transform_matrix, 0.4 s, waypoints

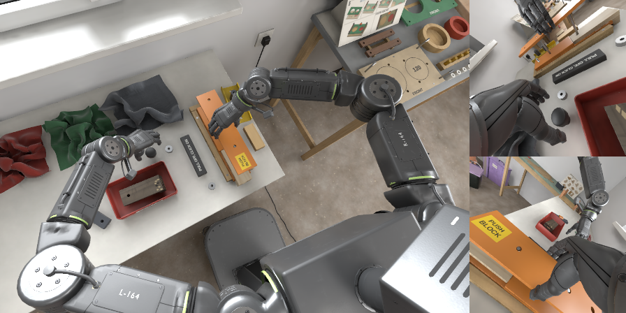R 492 45 125, -8 -2 -100, -17 99 0, 64, tips 12 0 105, 17 76 106, 3 76 105, -10 76 103, -23 74 92. L 526 295 66, 0 0 -100, -46 89 0, 66, tips 13 0 104, 18 -78 106, 3 -79 105, -11 -80 103, -23 -79 90. Base. Camera 244 231 866, 20 -23 -95, -36 -92 15
right matrix: -0.983 -0.168 -0.077 0.492 -0.167 0.986 -0.015 0.045 0.079 -0.002 -0.997 0.125; gripper: 0.064; thumb: 0.012 0.000 0.105; index: 0.017 0.076 0.106; middle: 0.003 0.076 0.105; ring: -0.010 0.076 0.103; little: -0.023 0.074 0.092
left matrix: -0.890 -0.456 0.000 0.526 -0.456 0.890 0.000 0.295 0.000 0.000 -1.000 0.066; gripper: 0.066; thumb: 0.013 0.000 0.104; index: 0.018 -0.078 0.106; middle: 0.003 -0.079 0.105; ring: -0.011 -0.080 0.103; little: -0.023 -0.079 0.090
base: 0.000 0.000 0.000

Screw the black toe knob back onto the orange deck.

right matrix: -0.983 -0.168 -0.077 0.491 -0.168 0.986 -0.016 0.045 0.079 -0.002 -0.997 0.115; gripper: 0.049; thumb: 0.013 0.035 0.102; index: 0.017 0.058 0.105; middle: 0.003 0.066 0.104; ring: -0.010 0.071 0.103
left matrix: -0.890 -0.456 0.000 0.526 -0.456 0.890 0.001 0.295 0.000 0.001 -1.000 0.054; gripper: 0.053; thumb: 0.013 -0.009 0.104; index: 0.018 -0.071 0.106; middle: 0.003 -0.071 0.105; ring: -0.011 -0.073 0.103; little: -0.023 -0.073 0.091
